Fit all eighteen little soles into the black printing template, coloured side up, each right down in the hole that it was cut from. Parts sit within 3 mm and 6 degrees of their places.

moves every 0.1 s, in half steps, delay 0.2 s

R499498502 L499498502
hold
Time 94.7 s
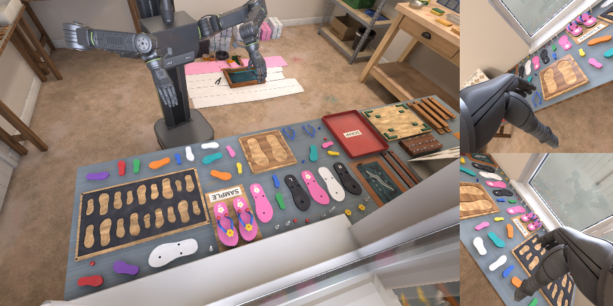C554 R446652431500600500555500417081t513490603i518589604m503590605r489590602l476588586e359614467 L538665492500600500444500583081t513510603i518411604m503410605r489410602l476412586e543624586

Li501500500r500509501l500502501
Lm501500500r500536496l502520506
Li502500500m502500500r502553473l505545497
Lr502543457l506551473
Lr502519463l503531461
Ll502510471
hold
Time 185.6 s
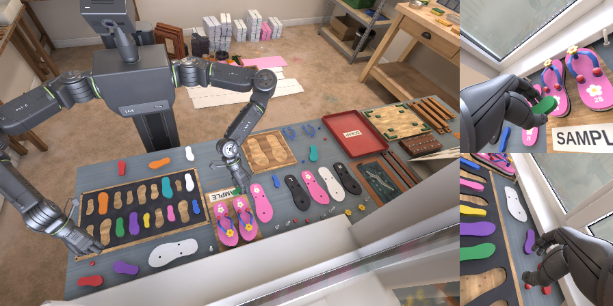C554 R391710298500600500580500440039t513513604i520565605m505565605r492534555l483533550e323634357 L514709357501600496444504583021t512478605i520444605m505444605r492465551l482466547e541635434

R484502445499560502500e528502482 L349500514499592497500e486508463
R484504445497560501500e532504482 L349502514499592496500e485502448
R484506445498558499500 L349502514499592496500e477494432
R482512445498558499500 L348502516499592496500e466486418
R482516445500558500500 L349500514499592496500
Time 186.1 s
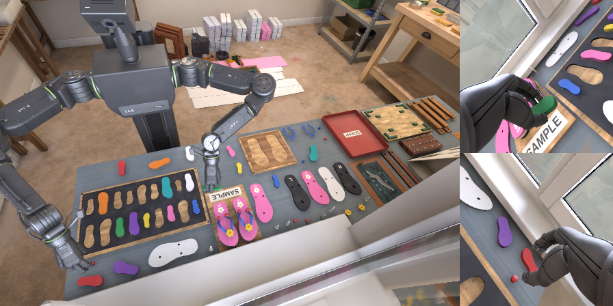C554 R388710287500600500552500414039t513513604i520565605m505565605r492534555l483533550e327634355 L486709359502600495498505600021t512478605i520444605m505444605r492465551l482466547e539636429

R483524447499558502500 L349500514499592496500
R485530459499548502500 L348500516500592494500
R489532471499536502500 L350502516500592494500e406454382
R493526485 L348516516500592494500
R496514494498510499500 L354534516500588494500
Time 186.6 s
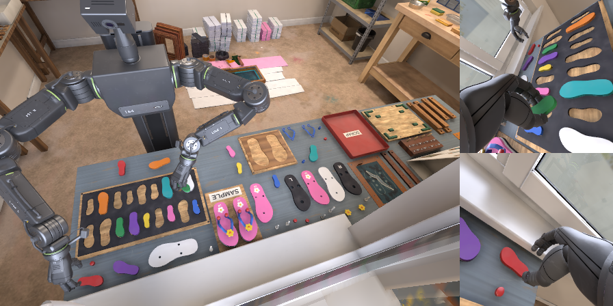C554 R385714276500600500514500401039t513513604i520565605m505565605r492534555l483533550e336638351 L456709361503600493559504581021t512478605i520444605m505444605r492465551l482466547e530632410

R498504499498504499500 L378556514500574494500
L409570510499554496500
L447558506501532498500
hold
L492512504499506502500
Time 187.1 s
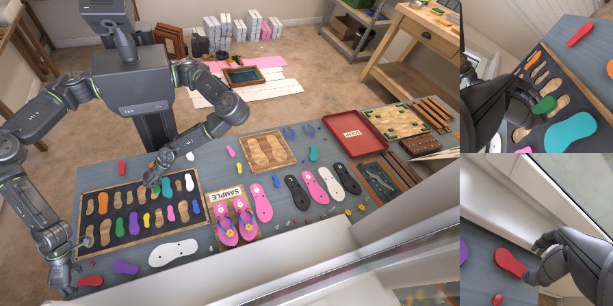C554 R383718273500600500505500400039t513513604i520565605m505565605r492534555l483533550e339640350 L427719364504600491594499534021t512478605i520444605m505444605r492465551l482466547e504629386

L499502504
hold
hold
R501512504 L502516501502494501500
R501526509 L502532501501490503500
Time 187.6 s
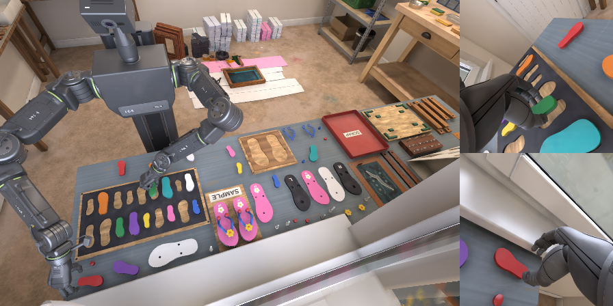C554 R384717273500600500505500400039t513513604i520565605m505565605r492534555l483533550e339640350 L425721364503600491596500529021t512478605i520444605m505444605r492465551l482466547e503630386

R502544511 L502536501501490503500
R503552510 L501528503
R504552508 L501516504
R502544505500500500500t500503500i500497500m500497500 L497510508
R501534504t500505500i500495500m500495500 L499506510502500501500
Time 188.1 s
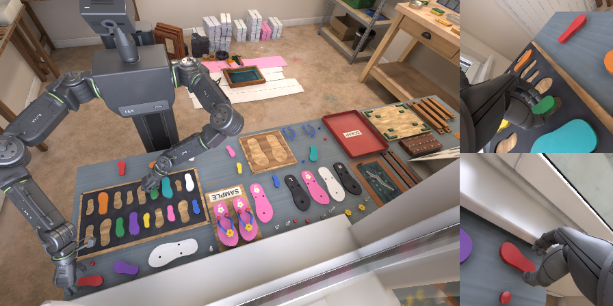C554 R384726274500600500505500400039t513513604i520565605m505565605r492534555l483533550e340645349 L425727364502600492594500534021t512478605i520444605m505444605r492465551l482466547e505638386

R499522502t500505500i500495500m500495500 L499504510508500503500
R501512503t500505500i500495500m500495500 L499504508511500504500
Rt500504500i500495500m500495500 L501504503513500505500t501497499m500501500
Rt500504500i500495500m500495500 L501502498513500505500t500499500i500501500m500501500
Rt500504500i500494500m500495500 L501502496t500501500i500499500m500499500
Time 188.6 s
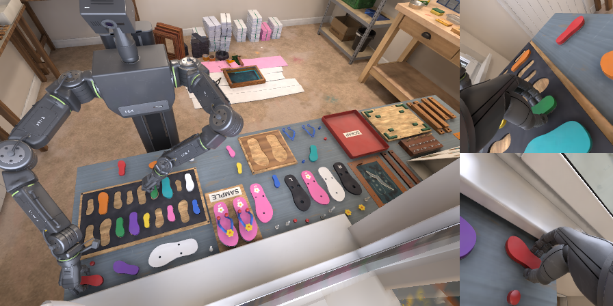C554 R384731274500600500505500400027t513519604i520558605m505558605r492534555l483533550e342648349 L425728365501600496594500534021t511478605i520445605m505444605r492465551l482466547e504638386

Rt500502499i500499499m500499499 L501500496506500502500t500502500i500498500
Rt500504499i499499499m500499499r499500499l500500499 L503498499t500502500i500497500m500498500
R501486503r500500498l500500498e503488497 L502482501t500503500i500497500m500497500
R501468503t500505500i500497500m500498500 L501458503500498500500
R501442503i500497500r500500498l500500498 L497422508498494499500m500499500r500500501l500500501
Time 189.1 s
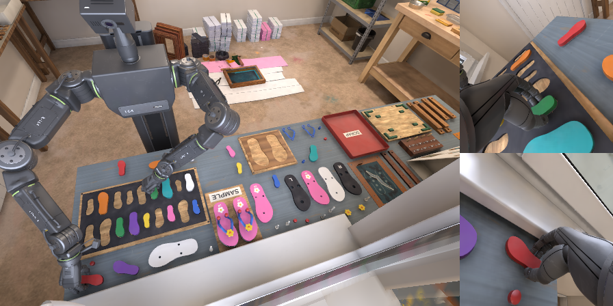C554 R384731275500600500505500400023t513520604i520556605m505556605r492534554l482533549e342648349 L425728365499600502594500534026t512480605i520442606m505442605r492465551l482466547e500633384

R496422505500504500500 L495396513498488499500r500500502
R488404515499526497500 L491406518498484499500t501500500l500500501
R477400524497554497500e469450508 L491432518498484499500t501499500r500500502l500500501
R470420530496574494500e480458508 L495466513l500500501
R470450532496578494500 L497484508l500500501
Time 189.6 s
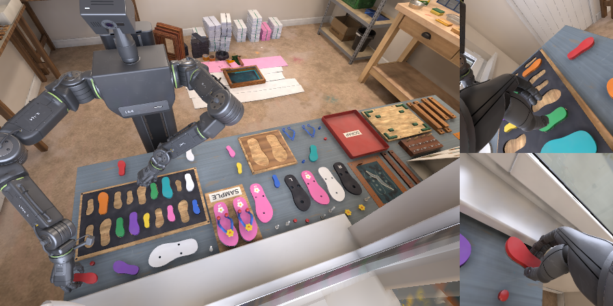C554 R383718276501600500498500400022t513521605i520555606m505556606r492533552l482533547e338641350 L424712366500600500591500540028t512481605i520441606m505441605r492465553l482466548e503623387

R477476524497558497500 L501496504500498500500r499501501
hold
L501500503l500501501
hold
hold
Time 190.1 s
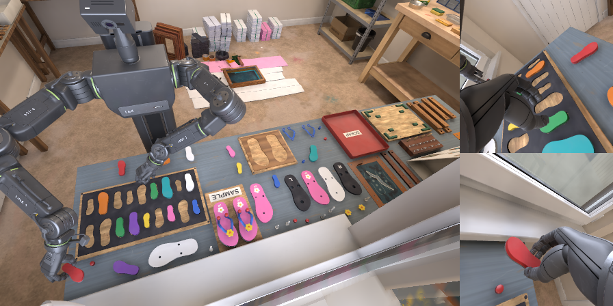C554 R378710280503600496458498409022t513521605i520555606m505556606r492533552l482533547e335636351 L424710367500600500590500544027t513481605i520441606m505441605r491466555l482466549e505622388

hold
hold
hold
R503498503 L502500505
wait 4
B500502499
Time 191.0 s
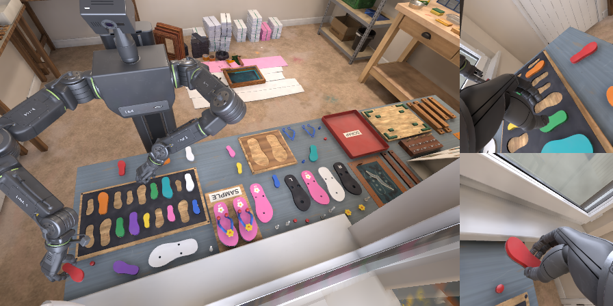C554 R378710280503600497458498409022t513521605i520555606m505556606r492533552l482533547e335636351 L424710367500600500590500544027t513481605i520441606m505441605r491467555l482467550e505623388

B499507497
B499515494
B498524492
B498533489
Rt501504498m500498499r500501499 B497540486
B497547483
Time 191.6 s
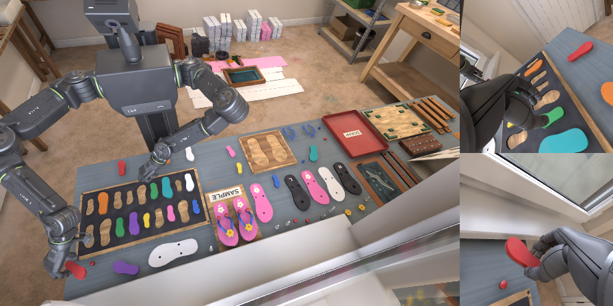C554 R382710283503600497456498410022t513521605i520555606m505556606r492533552l482533547e342636356 L429710370500600500591500542027t513481605i520441606m505441605r491467555l482467550e512623390

B497553480
B496558478
B496563477
B496567476
B496571474
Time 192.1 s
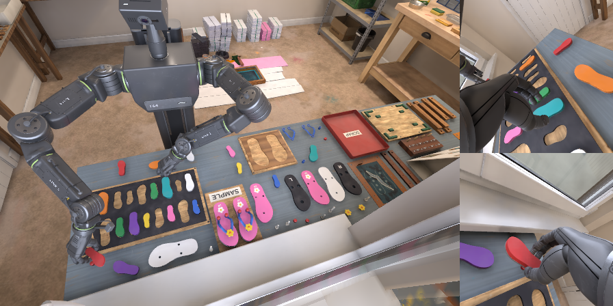C554 R395710295502600497450498413022t513521604i520555606m505555605r492534552l482533547e361636371 L448710378500600500593500536027t513481605i520441606m505441605r491467555l482467550e534623392

B496573473
B496574473
B496574473
B496573474
B496571474
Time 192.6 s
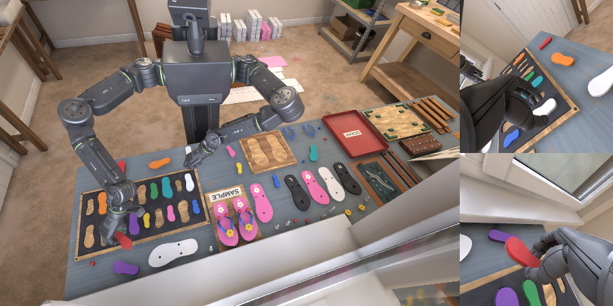C554 R416709309502600496442498418021t513521604i520555606m505555605r492534552l482533547e390636388 L477710387500600500596500527027t513481605i520441606m505441605r491467555l482467550e563623392

R501498503 B496568475
B496564476
B496560478
B496555480
B497548483
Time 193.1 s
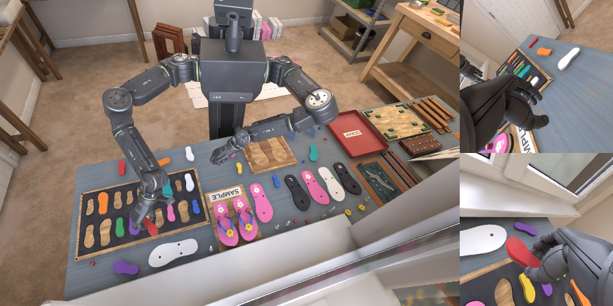C554 R437709321502600496435498424021t513521604i520555606m505555605r492534552l482533547e417636402 L504710393500600500598500518027t513481605i520441606m505441605r491467555l482467550e590623391

B497541485
B498534488
B498527490
B499518493
B499510496
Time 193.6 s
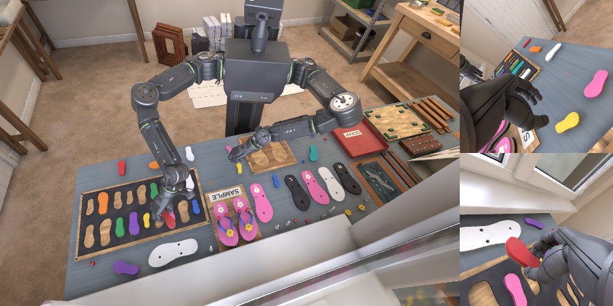C554 R450709327501600496431498428021t513521604i520555606m505555605r492534552l482533547e433636409 L522710395500600500599500512027t513481605i520441606m505441605r491467555l482467550e606623388

hold
hold
hold
hold
hold
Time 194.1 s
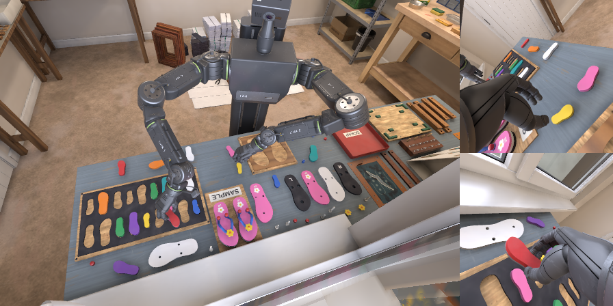C554 R452710328501600496430498429021t513521604i520555606m505555605r492534552l482533547e435636410 L524710396500600500599500511027t513481605i520441606m505441605r491467555l482467550e608623388

R488500509498512499500 L504524501
R472506513496524499500 L502554501500502500500
R454524522495538496500 L502586501
R444540525493544495500 L502598501
R439554527493548495500 L501588503
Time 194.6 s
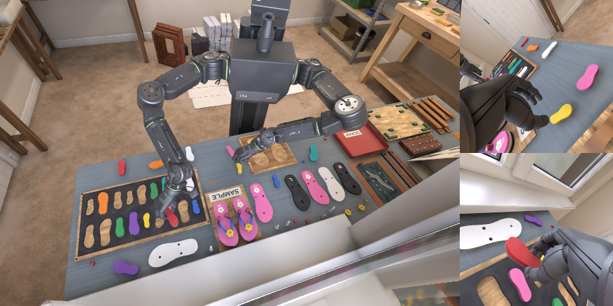C554 R450710330502600495425498434021t513521604i520555606m505555605r492534552l482533547e435637411 L524715395500600500599500511027t513481605i520441606m505441605r491467555l482467550e608629387

R442558526495546496500 L501566503t500497500i500504500m500503500
R453550524495540496500t500503500 L501542503t500494500i500506500m500505500
R468540518497530497500 L501526503i500506500m500505500
R481532512e509516493 Lt500495500i500506500m500505500
R492528506 Lt500499500i500506500m500505500
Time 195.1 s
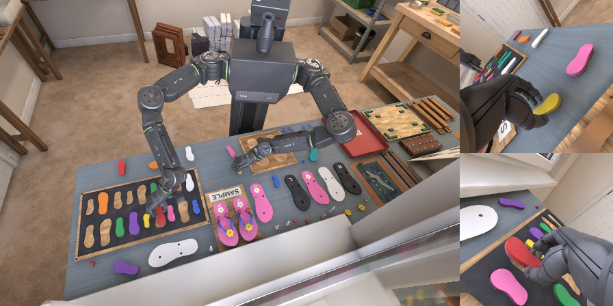C554 R438721334503599490408499461022t513521604i520555606m505555605r492534552l482533547e434643412 L524730395500600500599500510020t513477605i520445606m505444605r491467555l482467550e607643387

R497526503500502500500 Lt500496499i500502499m500501499
R501520503 Lt500495499r500499499l501500499
R501514504 Lm500500499r500500498l501500498
R500506506 L502498501t501495499
R499504510502500501500 L502486501t501496499r500500498
